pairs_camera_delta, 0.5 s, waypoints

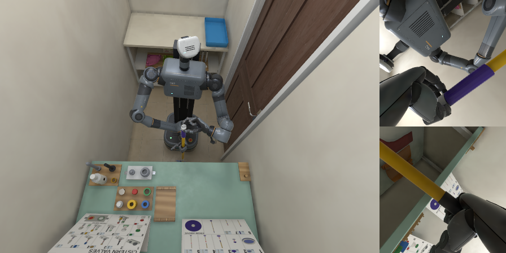R -89 202 1207, -54 76 -36, 84 51 -18, 33, tips 17 -10 123, 24 40 66, 6 39 66, -13 36 60. L -28 6 925, -97 20 -17, 25 88 -40, 21, tips 16 -27 123, 25 -65 125, 6 -65 125, -14 -43 57. Base. Camera 2051, 6 -44 -90

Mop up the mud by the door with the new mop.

R: position x=+0 y=+0 z=-1 rotation rx=+0.6 ry=+0.2 rz=-0.2 grip=+3 thumb thumb_x=+0 thumb_y=+0 thumb_z=+0 index index_x=+0 index_y=+2 index_z=-3 middle middle_x=+0 middle_y=+3 middle_z=-4 ring ring_x=+0 ring_y=+2 ring_z=-2 | L: position x=-1 y=+5 z=+9 rotation rx=-0.1 ry=+0.4 rz=-0.2 grip=-15 thumb thumb_x=+11 thumb_y=-52 thumb_z=-33 index index_x=-3 index_y=+30 index_z=-14 middle middle_x=+0 middle_y=+27 middle_z=-15 ring ring_x=+0 ring_y=+0 ring_z=+0 | base forward=+0 left=+0 turn_left=+0.0
